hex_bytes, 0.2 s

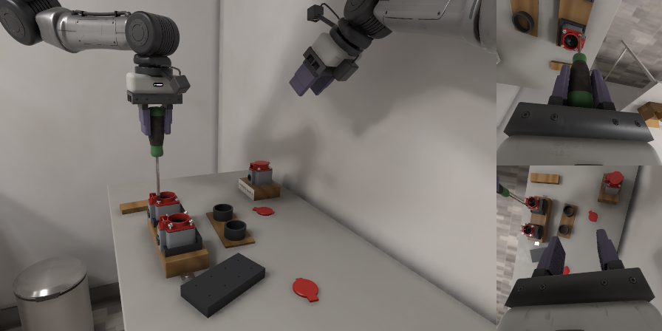R 121 26 643, -48 74 47, 70 -1 72, 50. L -182 121 619, -2 100 2, -86 -1 -51, 29. Base. Camera 372, 1 30 95, 100 -4 0

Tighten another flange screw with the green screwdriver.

8008008008008008007858087F380183E7F2DBAFFF800800800
